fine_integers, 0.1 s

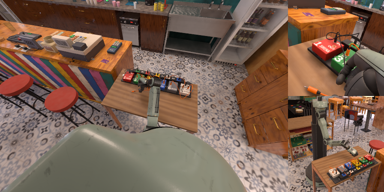R 498 419 58, -29 28 -92, 70 72 0, 13, tips 22 34 129, 23 80 131, 8 52 89, -13 49 80. Base. Head 38 57. Camera 86 43 772, 44 34 -83, 61 -79 0
49753,41858,5774,-10361,-25470,-2208,1303,2205,3375,12859,2297,7965,13095,828,5210,8908,-1325,4862,7988,0,0,0,6551,9881

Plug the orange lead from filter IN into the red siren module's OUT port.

48732,43362,4352,-10362,-25470,-2203,1313,2182,3297,12858,2268,8021,13072,825,5228,8908,-1323,4862,7998,3,0,-4,6526,9881
